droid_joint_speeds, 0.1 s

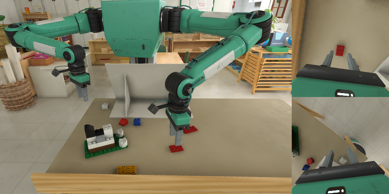R joints 80 43 -98 122 -104 81 110, 452 -150 847, -1 0 -100, -49 -87 0, 46. L joints 89 51 -113 98 86 -67 -16, 584 312 798, 0 0 -100, -90 -44 0, 46. Torso joints 610. Base. Camera 1081 336 1211, -86 -23 -45, -25 97 -1

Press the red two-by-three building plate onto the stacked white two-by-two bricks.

[0.00, 0.00, 0.00, 0.00, 0.00, 0.00, 0.00, 0.58, -0.17, -0.07, 0.00, -0.15, -0.06, 0.12, 0.05, 0.58, 0.001, 0.000, 0.000, 0.00]
